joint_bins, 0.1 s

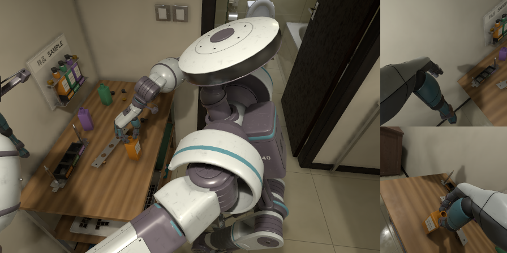R joints 89 57 -71 142 -126 71 -137, 506 -78 976, -1 0 -100, 76 65 -1, 13, tips 22 41 153, 33 76 155, 9 72 154. L joints 103 59 -35 121 75 -110 47, 608 307 1306, 0 0 -100, -100 0 0, 119, tips 22 14 152, 30 -130 154, 6 -130 154. Torso joints 454. Base. Camera 31 528 1761, 21 -68 -70, -95 -30 1

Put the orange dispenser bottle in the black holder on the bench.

131 128 130 128 133 130 128 1 127 126 129 128 128 128 128 128 128 128 128 128 128 128 128 128 255 128 128 128 128 128 128 128 128 128 128 128 128 128
